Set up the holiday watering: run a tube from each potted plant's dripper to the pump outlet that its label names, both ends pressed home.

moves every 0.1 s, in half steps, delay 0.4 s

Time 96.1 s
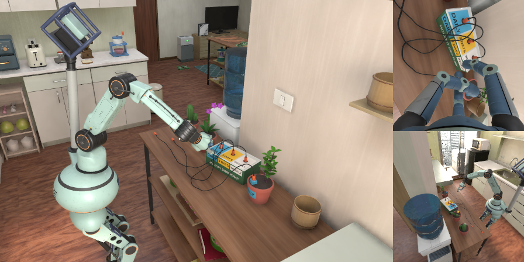C529 R519693570542570558590463478027t500528602i515509646m485509646e422610567

R455530591512510534500
R456532593510510535500
R458534593508510535500
R459536591506510535500
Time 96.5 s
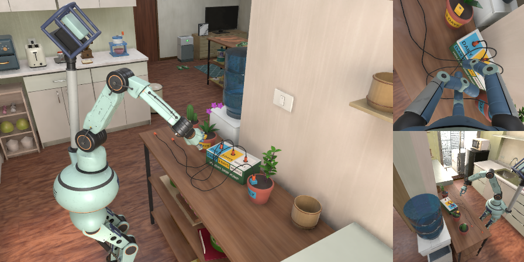C529 R507697589530571564594489468027t500528602i515509646m485509646e418607574

R459540591506510535500
R461542590504510534500
R463542588502510534500
R461546590502510536500
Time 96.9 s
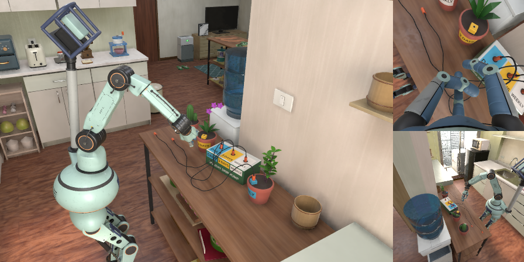C529 R498703607518572567592513462026t500528602i515509646m485509646e418607581

R464548592500512536500
R467548587498512535500
R465550589498510535500
R467552587498510535500
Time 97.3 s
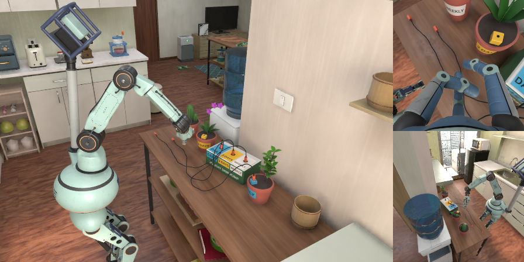C529 R487713629503573569580540455027t500528602i515509646m485509646e421609587

R468552585496512535500
R468554583494512536500
R472552572493510532500
R478548559492508526500
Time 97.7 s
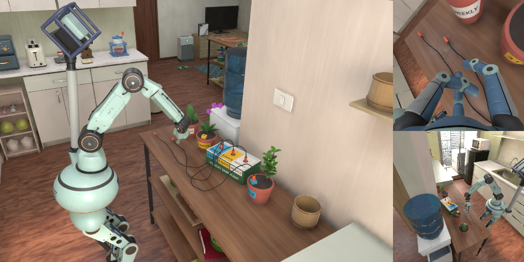C529 R479724649488572568562559448027t500528602i515509646m485509646e428615596

R485538541493506519500
R490528526497506515500
R494516511499504508500
hold
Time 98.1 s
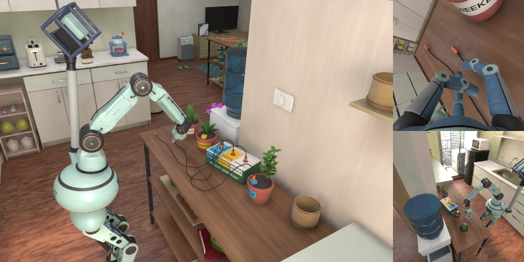C529 R472736667475570566540570441027t500528602i515509646m485509646e435625607

R500500500
hold
hold
R495510517
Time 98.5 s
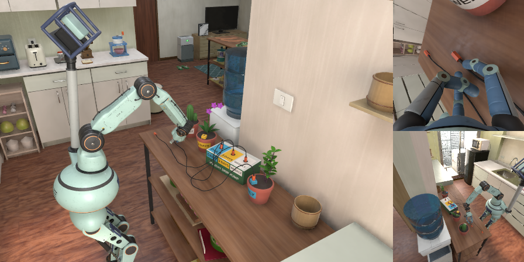C529 R469742673469569565530572437027t500528602i515509646m485509646e438631612

R490520532500498500500
R490524526
R496518511
R500510502
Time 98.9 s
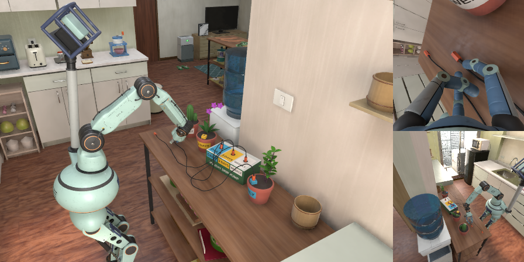C529 R469742674469569565530572437027t500528602i515509646m485509646e438631612

R500506500m500501501
Ri501502501
Ri501504502m501504502
Ri501506503m501506503
